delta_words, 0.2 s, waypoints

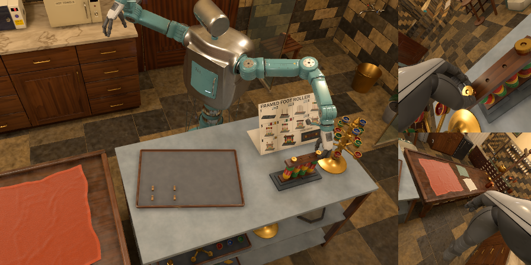R -362 967 1536, 0 100 0, -65 0 -76, 96, tips 15 -12 123, 21 106 124, 4 106 125. L 695 1287 1039, -5 99 13, -32 -14 94, 21, tips 16 -28 125, 24 -64 125, 6 -64 125. Base. Camera 2281, 5 75 66, 100 -7 0

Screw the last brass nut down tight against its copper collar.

R right 0 L right 1 cw 25 close 15t499488497i499506498m500505499 B500500500
